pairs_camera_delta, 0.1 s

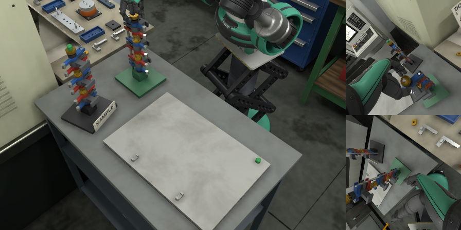R -132 -449 1444, 51 75 -41, -41 63 65, 96, tips 15 -12 123, 21 106 124, 4 106 125, -13 107 122, -28 104 102. L -145 -375 1263, 1 63 78, 76 -51 40, 40, tips 16 -19 125, 24 -74 125, 6 -75 125, -10 -41 65, -22 -40 58. Base. Camera 1079, -1 -63 -77

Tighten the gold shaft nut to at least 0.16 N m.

R: position x=+0 y=+0 z=+0 thumb thumb_x=+0 thumb_y=+0 thumb_z=+0 ring ring_x=+0 ring_y=+0 ring_z=+0 little little_x=+0 little_y=+0 little_z=+0 | L: position x=+1 y=+0 z=-1 rotation rx=-0.7 ry=-16.0 rz=-20.5 grip=-1 thumb thumb_x=+0 thumb_y=+0 thumb_z=+0 index index_x=+0 index_y=+0 index_z=+0 middle middle_x=+0 middle_y=+0 middle_z=+0 ring ring_x=+0 ring_y=+0 ring_z=+1 little little_x=+1 little_y=+0 little_z=+1 | base forward=+0 left=+0 turn_left=+0.0
